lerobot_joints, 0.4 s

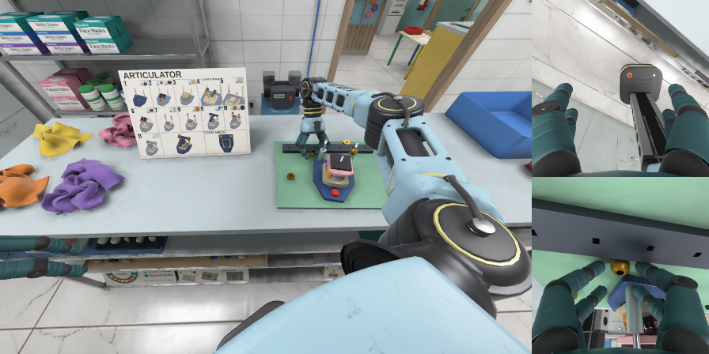R joints 87 54 -101 47 -74 104 -74, 455 -470 35, -42 18 -89, -40 -92 0, 35, tips 19 -26 131, 19 26 131, -19 25 131, -19 -26 131. L joints 125 65 -101 128 -65 98 -27, 350 216 214, 0 0 -100, 0 -100 0, 112, tips 19 66 131, 19 -66 131, -19 -66 131, -19 66 131. Torso joints 677. Base. Head -33 50. Camera 118 -43 513, 54 -35 -76, -55 -84 0
{"right_j1.pos": 86.8, "right_j2.pos": 54.1, "right_j3.pos": -101.3, "right_j4.pos": 47.1, "right_j5.pos": -74.5, "right_j6.pos": 104.4, "right_j7.pos": -74.1, "right_grip.pos": 32, "right_thumb_x.pos": 18.8, "right_thumb_y.pos": -25.8, "right_thumb_z.pos": 130.6, "right_index_x.pos": 18.6, "right_index_y.pos": 25.6, "right_index_z.pos": 131.1, "right_middle_x.pos": -18.6, "right_middle_y.pos": 25.3, "right_middle_z.pos": 130.7, "right_ring_x.pos": -18.6, "right_ring_y.pos": -25.8, "right_ring_z.pos": 130.8, "left_j1.pos": 125.3, "left_j2.pos": 64.9, "left_j3.pos": -100.8, "left_j4.pos": 127.8, "left_j5.pos": -65.3, "left_j6.pos": 97.7, "left_j7.pos": -26.8, "left_grip.pos": 100, "left_thumb_x.pos": 18.6, "left_thumb_y.pos": 66.1, "left_thumb_z.pos": 131.0, "left_index_x.pos": 18.6, "left_index_y.pos": -66.1, "left_index_z.pos": 131.0, "left_middle_x.pos": -18.6, "left_middle_y.pos": -66.1, "left_middle_z.pos": 131.0, "left_ring_x.pos": -18.6, "left_ring_y.pos": 66.1, "left_ring_z.pos": 131.0, "t1.pos": 676.8, "forward.pos": 0.0, "left.pos": 0.0, "turn_left.pos": 0.0, "pan.pos": -33.2, "tilt.pos": 49.7}

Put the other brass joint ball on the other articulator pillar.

{"right_j1.pos": 86.7, "right_j2.pos": 54.1, "right_j3.pos": -101.3, "right_j4.pos": 47.1, "right_j5.pos": -74.5, "right_j6.pos": 104.3, "right_j7.pos": -74.1, "right_grip.pos": 12, "right_thumb_x.pos": 18.8, "right_thumb_y.pos": -14.8, "right_thumb_z.pos": 130.6, "right_index_x.pos": 18.6, "right_index_y.pos": 13.6, "right_index_z.pos": 131.1, "right_middle_x.pos": -18.6, "right_middle_y.pos": 14.3, "right_middle_z.pos": 130.7, "right_ring_x.pos": -18.6, "right_ring_y.pos": -14.8, "right_ring_z.pos": 130.8, "left_j1.pos": 125.3, "left_j2.pos": 64.9, "left_j3.pos": -100.9, "left_j4.pos": 127.8, "left_j5.pos": -65.3, "left_j6.pos": 97.7, "left_j7.pos": -26.8, "left_grip.pos": 100, "left_thumb_x.pos": 18.6, "left_thumb_y.pos": 66.1, "left_thumb_z.pos": 131.0, "left_index_x.pos": 18.6, "left_index_y.pos": -66.1, "left_index_z.pos": 131.0, "left_middle_x.pos": -18.6, "left_middle_y.pos": -66.1, "left_middle_z.pos": 131.0, "left_ring_x.pos": -18.6, "left_ring_y.pos": 66.1, "left_ring_z.pos": 131.0, "t1.pos": 676.8, "forward.pos": 0.0, "left.pos": 0.0, "turn_left.pos": 0.0, "pan.pos": -33.2, "tilt.pos": 49.7}
